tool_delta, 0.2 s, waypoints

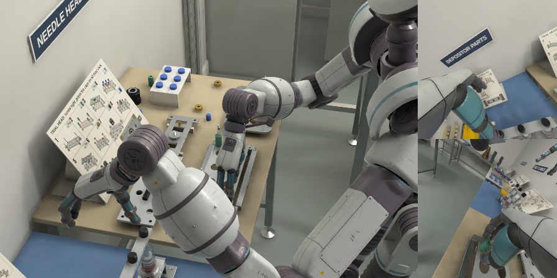R 34 1267 1308, -2 100 0, -41 -1 -91, 33, tips 21 32 153, 34 85 155, 8 85 154. L -264 988 921, 0 100 0, 100 0 -7, 119, tips 21 14 152, 30 -130 154, 6 -130 154. Base. Camera 1349, -2 64 77, 100 3 0

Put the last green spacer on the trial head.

R500500500500500500503t500499500i500501500m501502500 B500500500
